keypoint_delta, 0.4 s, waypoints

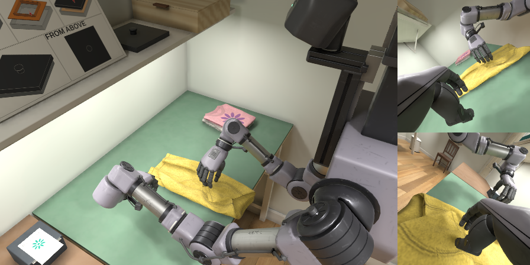R 61 896 850, -7 99 -8, -66 -11 -75, 27, tips 15 26 124, 22 68 125, 5 68 125, -13 67 122, -33 69 109. L -167 844 738, 12 96 24, -43 27 -86, 39, tips 15 -20 124, 23 -74 125, 5 -74 125, -13 -74 122, -34 -75 109. Base. Camera 938, 0 61 79, 100 -1 0

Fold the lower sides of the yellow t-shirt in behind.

R496519501514499515502502501t500495500i500504500m500505500r499505500l499504500 L500500500t500501500i500500500m500500500r500500500l500500500
